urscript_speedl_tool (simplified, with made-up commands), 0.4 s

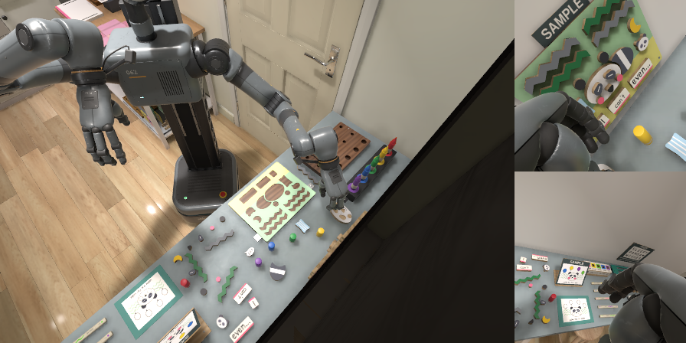R -344 506 409, 0 100 0, 8 0 -100, 96, tips 17 -13 122, 29 106 123, 6 107 125, -18 107 121. L 214 827 396, 2 100 -1, -43 2 90, 31, tips 17 -23 124, 26 -71 125, 6 -70 125, -13 -40 67. Base. Camera 967, -2 85 53, 100 3 0

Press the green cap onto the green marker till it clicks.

right: speedl(in_tool([0.000, 0.000, 0.000, 0.00, 0.00, 0.00]), a=5)
right: rq_move(0)
right: set_thumb([0.000, 0.000, 0.000])
right: set_index([0.000, 0.000, 0.000])
right: set_middle([0.000, 0.000, 0.000])
right: set_ring([0.000, 0.000, 0.000])
left: speedl(in_tool([0.210, -0.051, 0.064, -0.02, 0.02, 0.38]), a=5)
left: rq_move(172)
left: set_thumb([0.000, 0.000, 0.000])
left: set_index([0.000, 0.000, 0.000])
left: set_middle([0.000, 0.000, 0.000])
left: set_ring([0.000, 0.000, 0.000])
set_base([0.000, 0.000, 0.000])
